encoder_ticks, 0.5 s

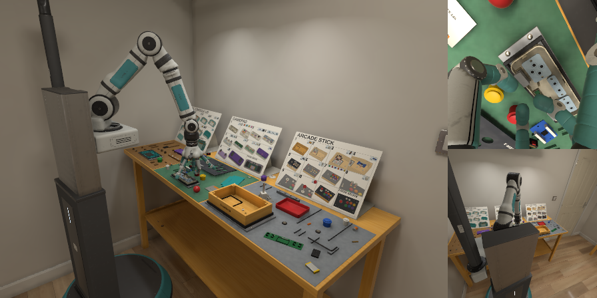R joints 39 34 127 -2 19 -119, 372 -251 909, 0 -1 -100, 15 99 -1, 28, tips 0 -22 132, 113 -37 129, 13 18 132, -13 18 133, -110 -35 132. Torso joints 793. Base. Camera -453 -1251 1465, 69 65 -31, 69 -72 1
2487,2436,3493,2031,2259,698,28,0,-22,132,113,-37,129,13,18,132,-13,18,133,-110,-35,132,793,0,0,2048

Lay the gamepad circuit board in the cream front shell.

2486,2403,3501,2032,2283,697,33,0,-25,132,112,-36,130,14,20,132,-14,20,132,-114,-37,128,793,0,0,2048
